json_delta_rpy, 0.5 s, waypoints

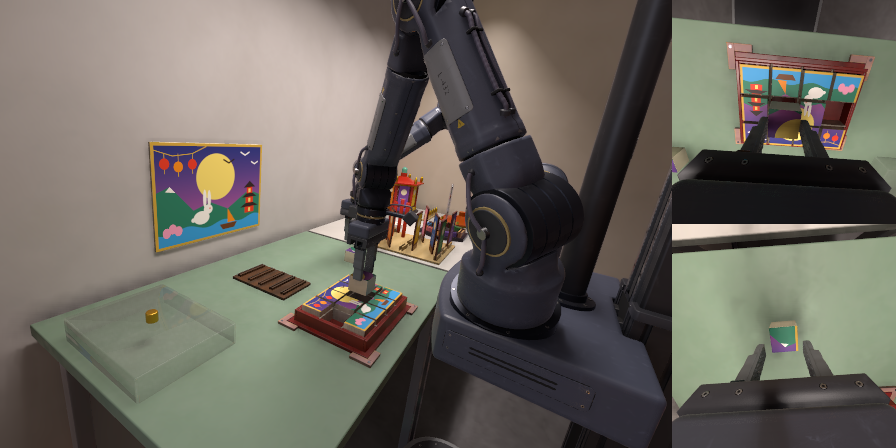R 525 -166 78, 0 0 -100, -100 -9 0, 53. L 348 91 104, 0 1 -100, -6 100 1, 45. Base. Camera 27 704 404, 53 -80 -27, -81 -58 10

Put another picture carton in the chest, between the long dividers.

{"right": {"position": {"x": 0.0, "y": 0.0, "z": -12.0}}, "left": {"position": {"x": 0.0, "y": 0.0, "z": -18.0}, "grip": 0.39}, "base": {"forward": 0.4, "left": 0.8, "turn_left": 0.0}}
